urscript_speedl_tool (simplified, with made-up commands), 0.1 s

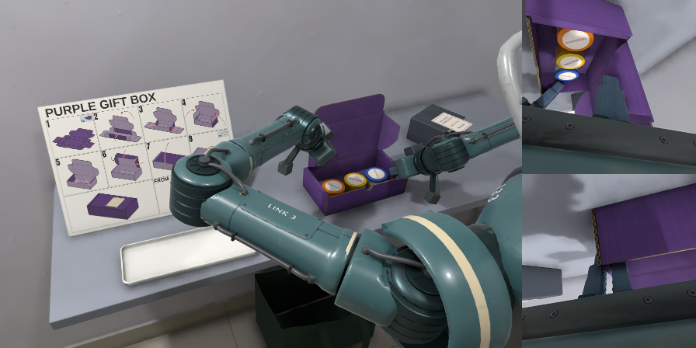R 340 681 869, -24 71 66, -93 2 -36, 9. L 137 599 834, 32 75 59, -55 -36 75, 0. Base. Camera 1569, -1 62 78, 100 1 0

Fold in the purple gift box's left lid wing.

right: speedl(in_tool([0.000, 0.000, 0.000, 0.00, 0.00, 0.00]), a=5)
right: rq_move(240)
left: speedl(in_tool([-0.097, -0.026, -0.144, -0.23, 0.33, 0.22]), a=5)
left: rq_move(252)
set_base([0.000, 0.000, 0.00])
